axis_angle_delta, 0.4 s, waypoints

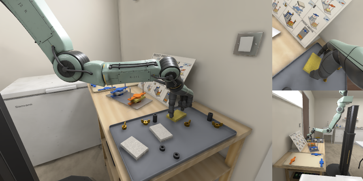R 659 -176 39, 0 0 -100, 97 25 0, 48, tips 20 10 149, 20 102 150, 8 53 90, -13 49 80. Base. Camera 247 -593 373, 39 84 -37, 91 -42 -2

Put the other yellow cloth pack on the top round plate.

position: -0.1 0.0 1.1; rotation: 0.00 0.00 -1.00 17.6; gripper: 4.7; thumb: -0.1 0.1 0.0; index: 0.0 -0.1 0.0; middle: 0.0 0.0 0.0; ring: 0.0 0.0 0.0
base: 0.0 0.0 0.0
